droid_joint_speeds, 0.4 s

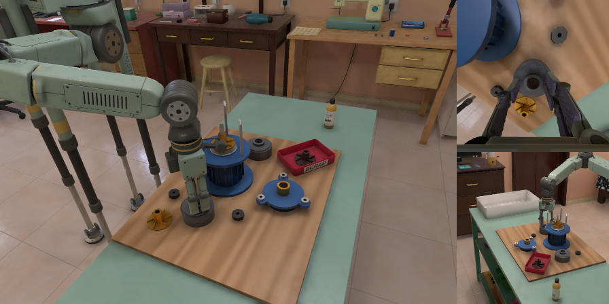R joints 67 100 -101 112 -84 77 -18, 674 -93 71, 0 0 -100, 88 -47 0, 47. Torso joints 572. Base. Camera 1096 -421 572, -56 59 -58, 76 65 -6

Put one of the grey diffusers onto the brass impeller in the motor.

[0.00, -0.01, 0.00, 0.00, 0.00, -0.01, 0.00, 0.99, 0.000, 0.000, 0.000, 0.000]
